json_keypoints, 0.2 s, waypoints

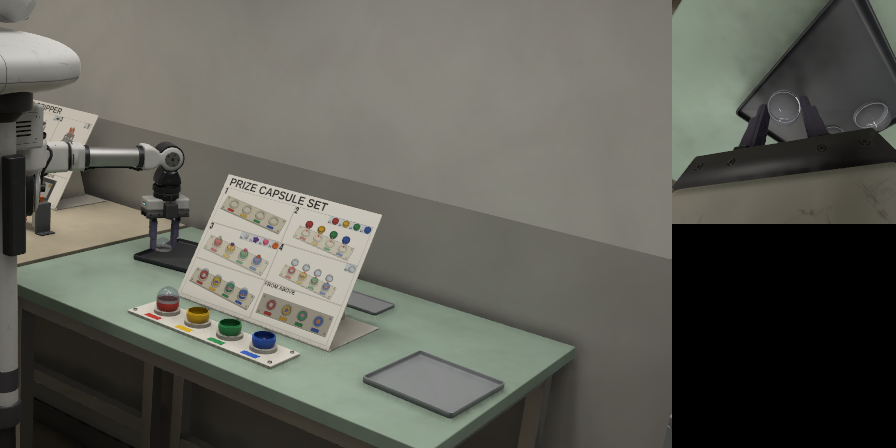R 802 137 897, -1 0 -100, 92 -40 -1, 43. Base. Camera -867 -1486 1610, 80 53 -26, 57 -81 10
{"arm": {"points": [802.7, 137.3, 1016.6, 773.0, 150.0, 896.9, 830.3, 124.8, 896.4]}, "base": [0.0, 0.0, 0.000]}

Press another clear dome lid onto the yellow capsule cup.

{"arm": {"points": [787.0, 127.2, 1054.6, 759.1, 139.4, 934.9, 812.9, 115.3, 934.4]}, "base": [0.1, 0.0, 0.000]}
